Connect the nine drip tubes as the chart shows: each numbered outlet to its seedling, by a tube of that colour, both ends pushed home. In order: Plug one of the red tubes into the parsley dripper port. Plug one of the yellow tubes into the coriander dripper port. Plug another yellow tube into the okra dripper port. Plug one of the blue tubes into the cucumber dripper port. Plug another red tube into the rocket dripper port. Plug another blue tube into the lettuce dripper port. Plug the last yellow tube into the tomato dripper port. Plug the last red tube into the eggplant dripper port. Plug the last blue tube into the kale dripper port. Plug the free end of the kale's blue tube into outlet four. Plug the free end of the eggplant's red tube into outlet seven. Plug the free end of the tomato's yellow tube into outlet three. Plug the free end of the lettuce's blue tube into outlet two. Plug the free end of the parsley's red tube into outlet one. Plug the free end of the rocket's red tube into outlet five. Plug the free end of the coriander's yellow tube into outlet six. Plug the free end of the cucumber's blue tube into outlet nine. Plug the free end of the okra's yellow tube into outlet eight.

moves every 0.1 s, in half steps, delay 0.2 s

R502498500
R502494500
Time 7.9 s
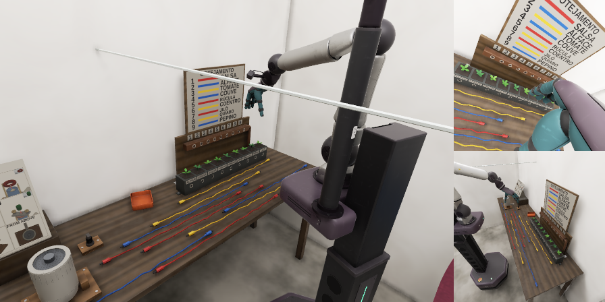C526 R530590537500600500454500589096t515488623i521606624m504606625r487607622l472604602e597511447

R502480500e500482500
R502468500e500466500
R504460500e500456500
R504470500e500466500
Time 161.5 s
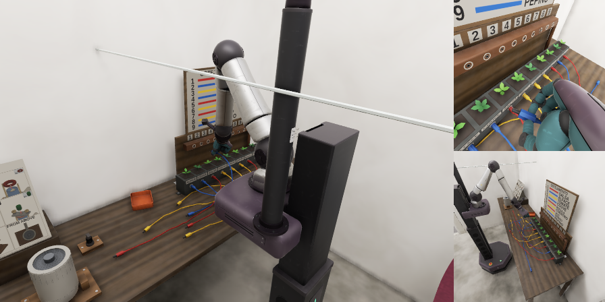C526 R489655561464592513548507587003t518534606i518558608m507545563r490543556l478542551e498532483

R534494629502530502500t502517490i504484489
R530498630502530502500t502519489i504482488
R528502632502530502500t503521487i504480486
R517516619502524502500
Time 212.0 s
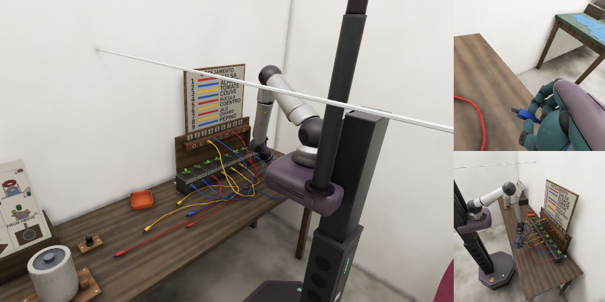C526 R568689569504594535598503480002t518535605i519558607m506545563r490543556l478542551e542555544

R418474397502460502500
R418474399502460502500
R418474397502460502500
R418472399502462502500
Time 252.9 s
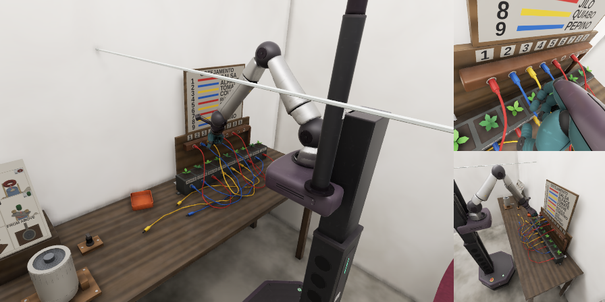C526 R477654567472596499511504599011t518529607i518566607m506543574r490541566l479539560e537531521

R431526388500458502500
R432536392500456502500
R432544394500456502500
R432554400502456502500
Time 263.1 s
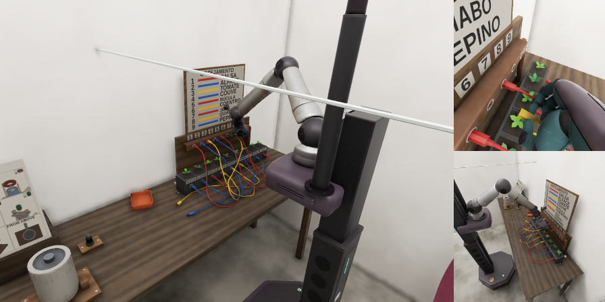C526 R514660621467591524572508569002t518535605i519558607m506545563r490543556l478542551e562550549

hold
hold
hold
hold
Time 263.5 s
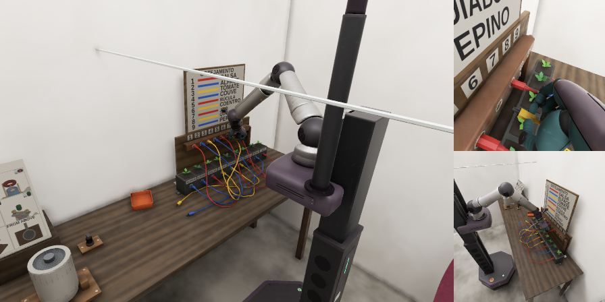C526 R512663623467591524572507569002t518535605i519558607m506545563r490543556l478542551e561553550

hold
R502498496
hold
hold
R500498498
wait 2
R498498502498500496500
R493496507493498491500
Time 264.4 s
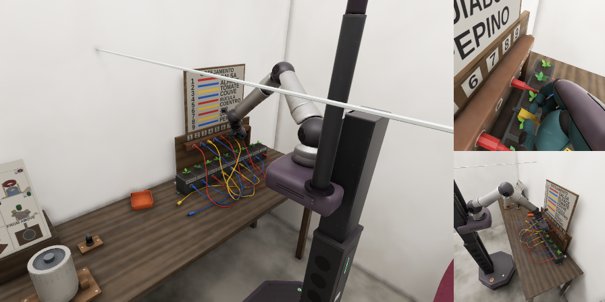C526 R512663622467591524572507569002t518535605i519558607m506545563r490543556l478542551e561553550

R487496511487496485500
R483494514484494483500
R483496516487496487500
R485496515491496493500
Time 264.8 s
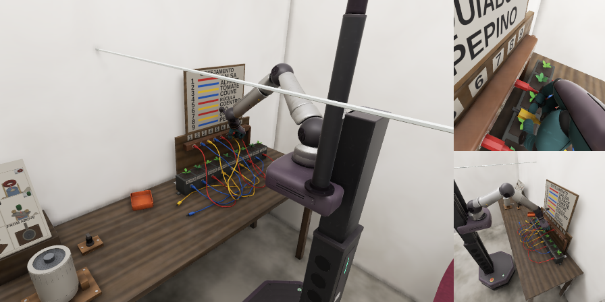C526 R511662624473595518571507570002t518535605i519558607m506545563r490543556l478542551e559556551

R487498513496498496500
R489496511t501519488
R493498507
hold
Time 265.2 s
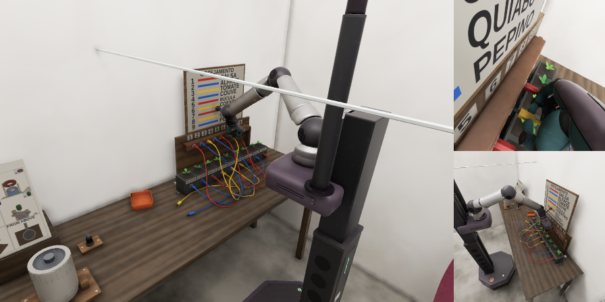C526 R508662627477596514570507571002t518535605i518558608m506545563r490543556l478542551e558559552

hold
hold
hold
R492496503
R487496507
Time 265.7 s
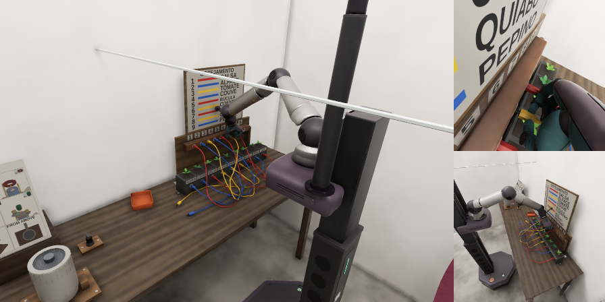C526 R508662627477596514571507571002t517535605i518558608m506545563r490543556l478542551e558560552

R483496510
R483496508
R481496508i505479485
R479496508
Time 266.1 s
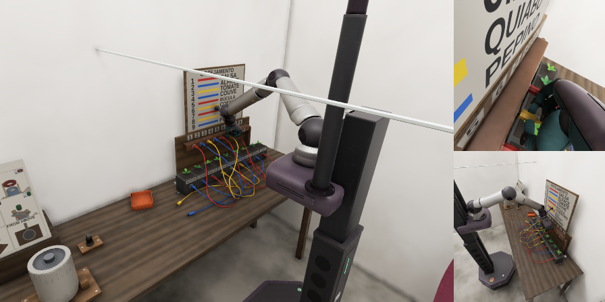C526 R507662628477596514571507570001t516536605i518558608m506545563r490543556l478542551e557561553

R479494508
R478494506
R482496504
R484496505
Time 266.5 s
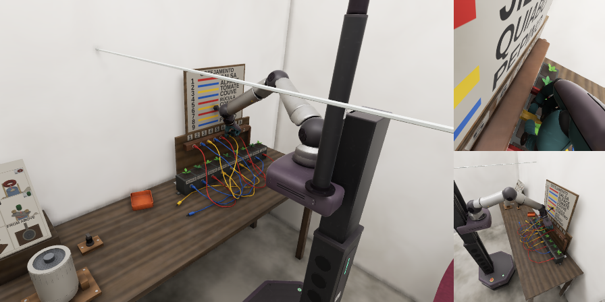C526 R506662629477596514571507570001t516536605i518558608m506545563r490543556l478542551e556562553

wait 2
R490496501
R496498498
R498498496
R499498494t503515492i503483490
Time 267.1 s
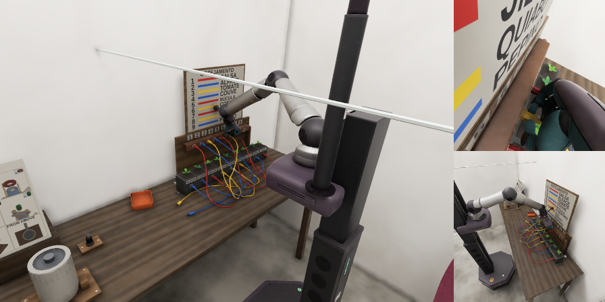C526 R506662629477596514571507570001t516536605i518558608m506545563r490543556l478542551e556562553

Rt500505497i501494497
Rt499499500i500501500
Rt499496501i499503500
Rt499496500i500503500
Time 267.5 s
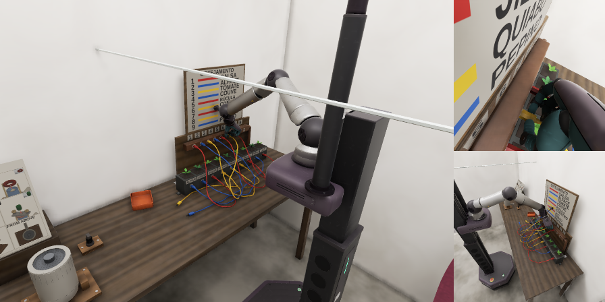C526 R506662629477596514571507570002t517535605i519559608m506545563r490543556l478542551e556561553

hold
hold
R500498496
R500494496t500496501i499503500m500499502r500499502l500499501
